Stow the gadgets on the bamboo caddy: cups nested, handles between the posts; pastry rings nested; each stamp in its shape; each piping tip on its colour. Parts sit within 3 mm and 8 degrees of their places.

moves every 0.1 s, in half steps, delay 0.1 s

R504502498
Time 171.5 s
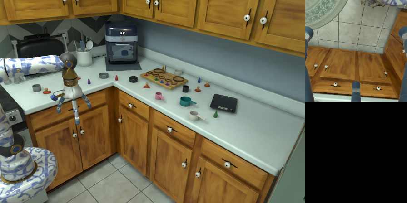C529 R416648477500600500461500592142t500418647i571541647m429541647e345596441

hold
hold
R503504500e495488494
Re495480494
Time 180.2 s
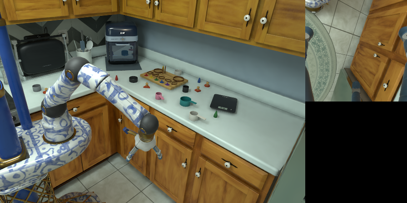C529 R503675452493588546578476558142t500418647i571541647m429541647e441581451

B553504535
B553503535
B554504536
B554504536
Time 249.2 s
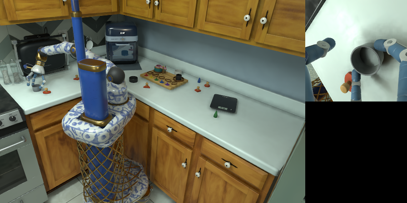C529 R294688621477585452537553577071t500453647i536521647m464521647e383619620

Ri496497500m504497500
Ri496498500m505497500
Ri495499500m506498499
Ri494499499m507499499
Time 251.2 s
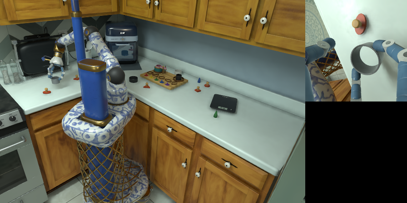C529 R332674629486585449521553582068t500453647i534521647m467519647e406591626

R613498526500482497500
R613498526498482499500
R611496524498482499500
R612496523500482497500
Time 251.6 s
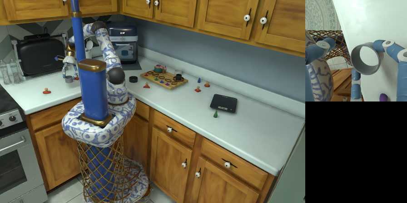C529 R355674634492585447511553584068t500453647i534521647m467519647e419583626

R612496523500482497500
R613496526500482497500
R613496526498482499500
R611496524498482499500
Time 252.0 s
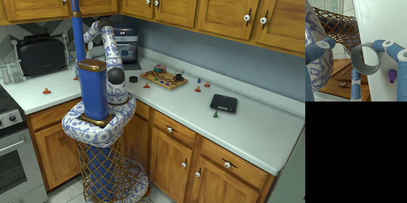C529 R379673639498585447501553585068t500453647i534521647m467519647e430578625

R613496526500482497500
R613496526500482497500
R611496524501482498500
R611496524500484500500
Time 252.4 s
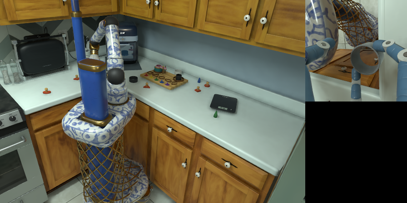C529 R402672644505585447491553584068t500453647i534521647m467519647e439574623

R611496524498484499500
R613496526500482497500
R611496527500482497500
R610496526500482497500
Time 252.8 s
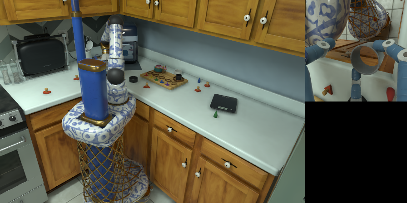C529 R428671650511585448480553582068t500453647i534521647m467519647e448571620

R613496526500482497500
R613496526500482497500
R613496526500482500500
R610498526500482500500
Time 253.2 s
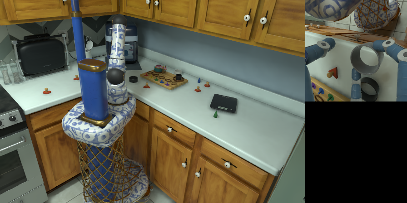C529 R449671654517585450471553580068t500453647i534521647m467519647e453571620

R610496526501482498500
R611496527500484497500
R613496526500484497500
R613496526501482498500
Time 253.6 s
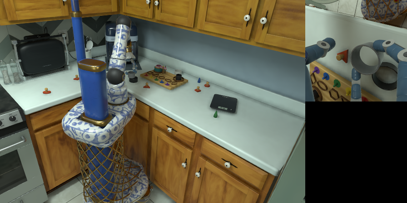C529 R472670660522585452462553576068t500453647i534521647m467519647e459572621

R611496527501482498500
R611496527501482498500
R613498526501482498500
R613496526500482497500
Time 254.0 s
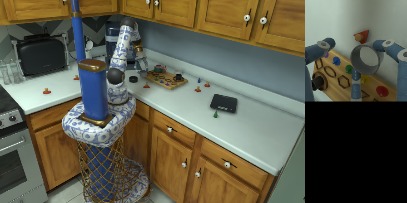C529 R495669665528585455453553571068t500453647i534521647m467519647e466575623

R613496526500482497500
R611496527500482500500
R611496527501482498500
R614496527501482498500
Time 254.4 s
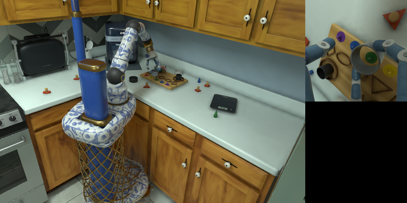C529 R518668670532585458444553564068t500453647i534521647m467519647e474579625

R613498526501482498500
R613498526501484498500
R613496526501484498500
R611498527501482498500
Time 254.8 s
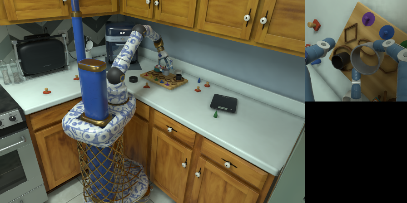C529 R542668676537585463437552558068t500453647i534521647m467519647e483586629

R601502525501484498500
R586504521501486498500
R564506515501490498500
R542506511502492497500
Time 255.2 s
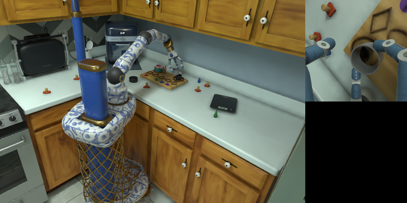C529 R561668680540585467431552551068t500453647i534521647m467519647e493597633

R525504506
R515502503
R509502502500498500500
R506502502
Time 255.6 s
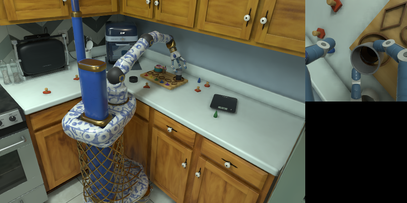C529 R566669681542585468431552550068t500453647i534521647m467519647e496601634

hold
hold
hold
R500502500498500496500
R501504498496500495500
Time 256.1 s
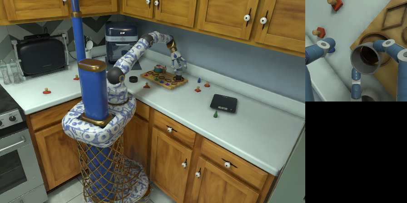C529 R567670681542585469430552549068t500453647i534521647m467519647e496602634

hold
R498502499
R498504499
R500506500
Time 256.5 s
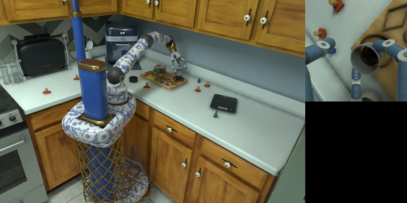C529 R567670681544584467431554548068t500453647i534521647m467519647e495602635

R500508500
R500510500
R500516500
R500524500
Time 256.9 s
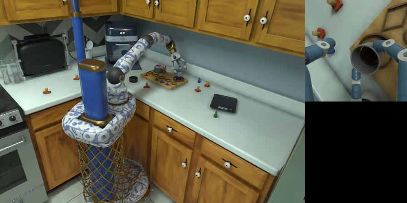C529 R567672681544584467431554548068t500453647i534521647m467519647e496603635

R500526500
R500526500
R500526500
R500526500
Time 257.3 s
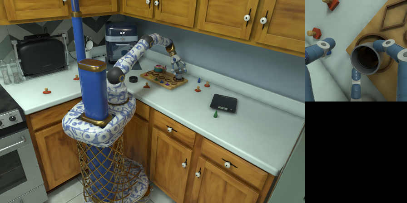C529 R567677681544584467431555548068t500453647i534521647m467519647e496604635

R500520500
R500510500
hold
R500500500
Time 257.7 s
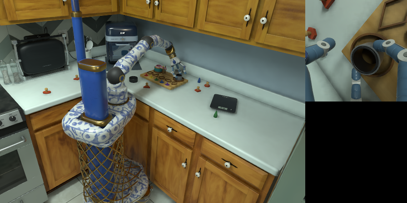C529 R567682681543584467431555548068t500453647i534521647m467519647e496606636

hold
hold
Ri506504501m494503501
hold
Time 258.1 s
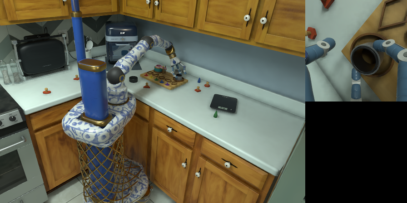C529 R567682681543584467431554548068t500453647i534521647m466519647e496606636

Ri506504501m494504501
Ri505502500m496503500
Ri503501499m497502499
Ri503501499
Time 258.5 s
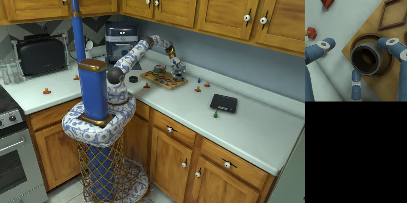C529 R567682681543584467431554548078t500453647i541525648m460523648e496606636

Ri503501499m497501499
Ri502500499m497501499
Ri501500499
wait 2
R500488500t500495500i501501500m499501500
R499478502500498500500
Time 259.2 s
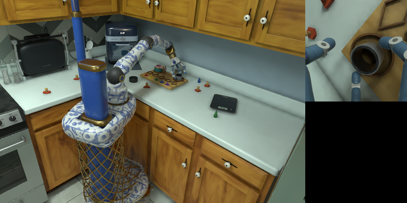C529 R567682681543584467431554548082t500453647i544525647m456525647e496606636

R501468508502494501500
R503464517502488501500
R505468531503480502500
R504478542504472501500
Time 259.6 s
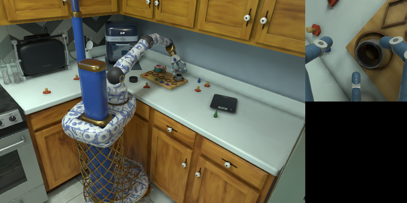C529 R567676683544584470429554546086t500449647i544526647m456526647e496604635

R506488549504468501500
R505492554503464500500
R507496555504464498500
R506498556505464496500
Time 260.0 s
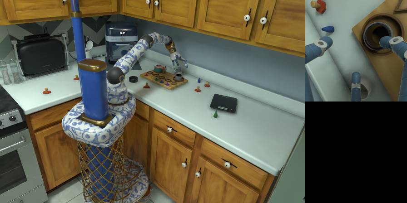C529 R568673693549585482420552530087t500448647i544526647m456526647e496604636

R504502555504464495500
R504506555503464492500
R504510555503464492500
R504512555503464490500
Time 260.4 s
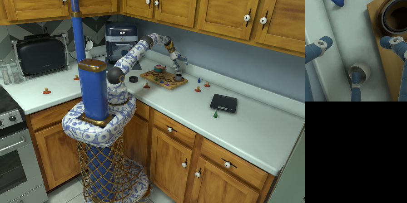C529 R570673705554584497417554510087t500448647i544526647m456526647e495606637

R504512555503464490500
R503512554501466488500e505514504
R503512554502466487500
R503514554501466486500
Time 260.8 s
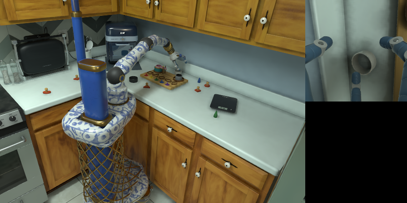C529 R570675717559580512421560490087t500448647i544526647m456526647e496609639

R502512551501470486500
R501510543501474486500
R500506530501480488500
R499504519502488494500
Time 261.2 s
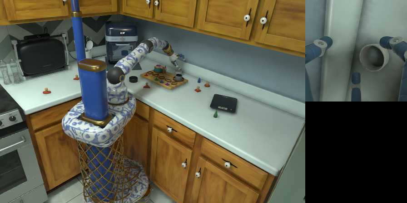C529 R571678728563574525431567473087t500448647i544526647m456526647e496614641

R500502510
hold
hold
hold
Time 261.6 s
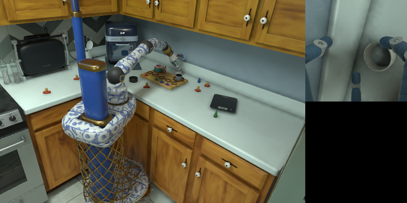C529 R571678731563572529434569470087t500448647i544526647m456526647e496615641

R501508496
R500518493
R499534494
R498546496
R498542499
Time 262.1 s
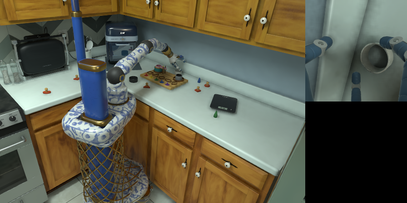C529 R571682730563572529434569470087t500448647i544526647m456526647e496615641

R500526500
R501514498
hold
hold
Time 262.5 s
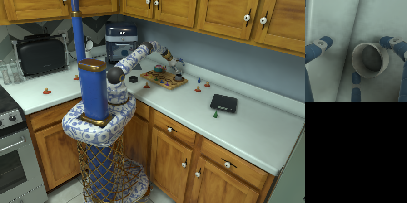C529 R571688729563572529434569470087t500448647i544526647m456526647e496617642

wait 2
Ri494496500m506496500
hold
Rm506497500
Ri495497500m505497500
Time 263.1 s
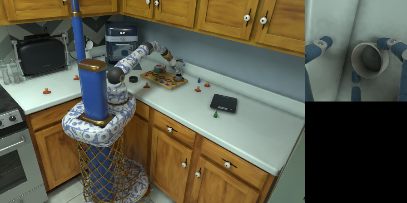C529 R571689729563572529434569470080t500448647i540523647m460523647e496617642

Ri495497500m506497500
Ri494497499m506497499
Ri493498499m507498499
Ri492499499m507499499
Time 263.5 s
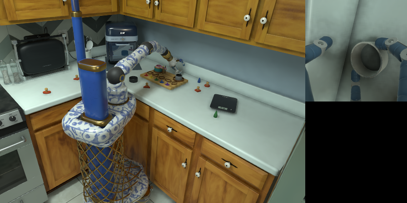C529 R571689729563572529434569470077t500448647i539521647m462521647e496617642

Ri492500499m508500499
Ri492501499m508501499
hold
hold
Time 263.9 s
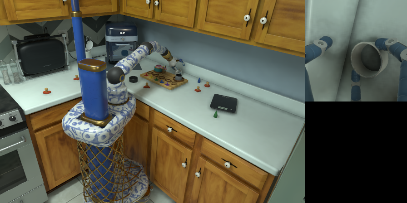C529 R571689729563572529434569470077t500448647i538522647m462521647e496617642

R498488499
R498474496
R497460483500502500500
R496452465500506500500
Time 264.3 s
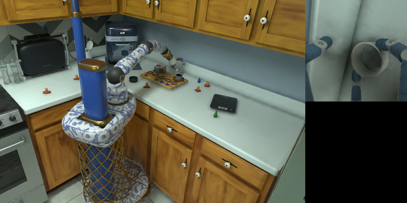C529 R570685729563572529434569470077t500448647i538522647m462522647e496616642

R494446441500514500500
R492444422499518502500
R492450410497520500500
R491458401497522500500
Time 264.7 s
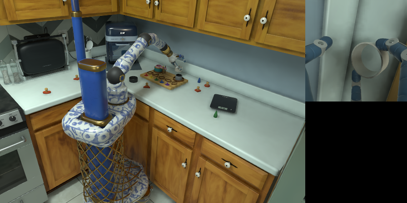C529 R569674716566572523432570477077t500448647i538522647m462522647e493601636

R490468398499524502500
R490476398499524502500
R492490410499522502500
R493502425499518502500
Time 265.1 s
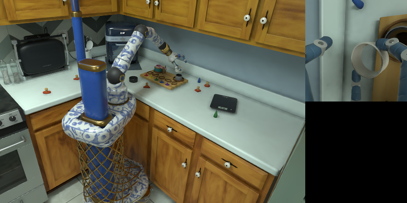C529 R567668695568572513429570488077t500448647i538522647m462522647e487586627

R496508448496514502500
R496508465496510502500
R497504480
R498502489500502500500
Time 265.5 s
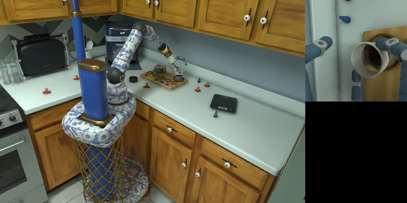C529 R567669685569573506428569493077t500448647i538522647m462522647e484581623

R499502492500502500500
hold
R500500497
hold
hold
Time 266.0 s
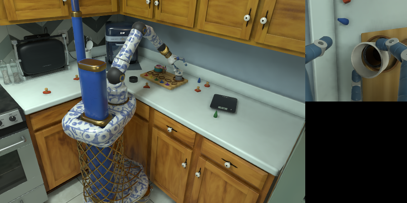C529 R566670683569573505428569494077t500448647i538522647m462522647e484581623

hold
R503504500500500497500
R504508498
R503508500
R501506498
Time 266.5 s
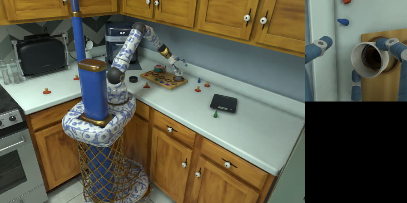C529 R567671683569572505428570494077t500448647i538522647m462522647e483581623

R500506500
R500506500
R500508500
R498510499
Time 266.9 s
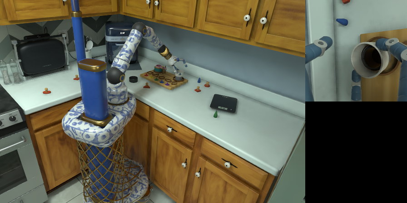C529 R567672683570572505429570494077t500448647i538522647m462522647e484582624

R498514499e506506502
R500520500
R500524500
R500524500
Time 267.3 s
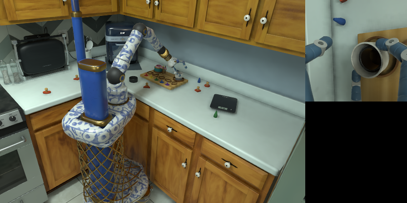C529 R567676683569572505428570494077t500448647i538522647m462522647e485583625

R500524500
R500522500
R498518499
R498510499
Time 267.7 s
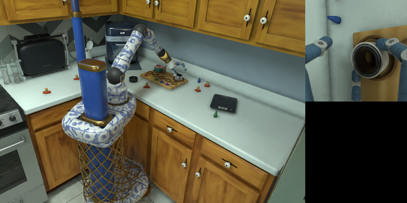C529 R567681683569572505428570494077t500448647i538522647m462522647e485585627

hold
hold
Ri506503500m494503500
hold
Ri506504500m494504500
